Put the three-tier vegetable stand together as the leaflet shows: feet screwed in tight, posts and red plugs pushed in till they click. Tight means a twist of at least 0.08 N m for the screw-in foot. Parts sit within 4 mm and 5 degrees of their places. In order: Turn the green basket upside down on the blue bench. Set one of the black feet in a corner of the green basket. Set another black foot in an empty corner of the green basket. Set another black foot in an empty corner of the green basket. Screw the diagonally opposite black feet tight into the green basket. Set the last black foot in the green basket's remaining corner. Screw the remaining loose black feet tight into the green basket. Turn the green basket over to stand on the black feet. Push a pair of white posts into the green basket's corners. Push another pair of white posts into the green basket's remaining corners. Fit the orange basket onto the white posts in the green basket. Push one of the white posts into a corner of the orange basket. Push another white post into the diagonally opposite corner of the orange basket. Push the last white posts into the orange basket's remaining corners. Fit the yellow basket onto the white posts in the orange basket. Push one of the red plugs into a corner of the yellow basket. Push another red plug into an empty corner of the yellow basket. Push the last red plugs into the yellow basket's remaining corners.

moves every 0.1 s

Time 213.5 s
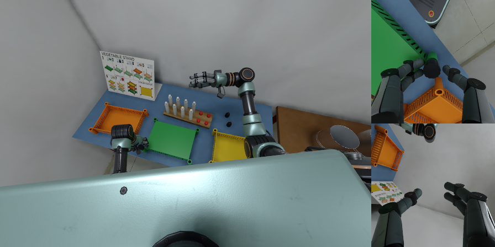C563 R507603356401500488505410458044t500469645i512530647m488530647e570618285 L430684305500600500414500449037t500528645i512473646m488474646e438628226

R504523510498504490500 L501474501500499499500t500503500i500497500m500497500
R507534516497506486500i500495500m500495500 L508472507500492495500
R510542519497508482500t500505500i500495500m500495500 L516476514500484490500
R513545519496508481500t500503500i500498500m500498500 L521484519500478486500
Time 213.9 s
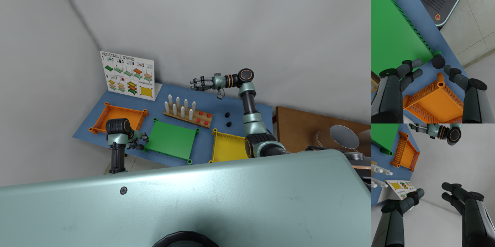C563 R509615362401516495487409461034t500474645i512525647m488525647e571617287 L432674308506600500419505442042t500530645i512471646m488471646e436628231

R516545518496508481500i500498500m500498500 L524490522500474483500
R520546516496508479500t500502499i500498499m500497499 L525491522498472481500
R522544514497507479500t500506499i500494499m500494499 L524489521496473481500
R525543512496507479500t500501500i500499500m500499500 L523486520494474481500
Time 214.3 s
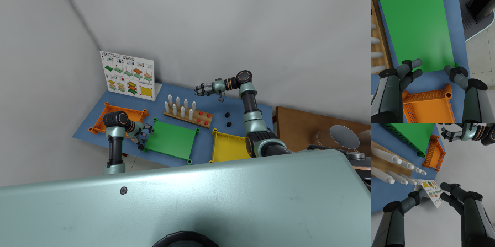C563 R518639371412547505454417470026t500478645i512521646m488521646e571616289 L445669319532595506455521413043t500531645i512470646m488471646e433628237

R528542510496507479500t500504499i500497499m500497499 L522484520492474481500
R531540508496506479500t500497501i500502501m500503501 L521482519490475480500
R534539507496506479500 L520480518488476480500
R536536505497505479500 L518478517486478481500
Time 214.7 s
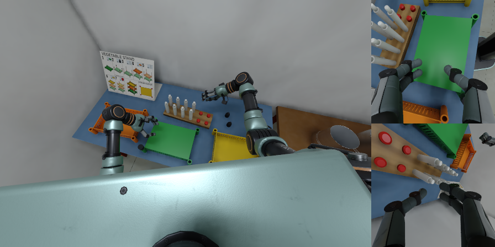C563 R530655375428569508431431479024t500479645i512520646m488520646e572614291 L453662326553585509491516402043t500531645i512470646m488471646e429627244

R539535503497505478500m500501500 L517475517485478480500
R540532501496504479500 L515474516484479480500
R542530499496504478500 L513472515482480480500
R544526497496504478500 L512470514481482480500
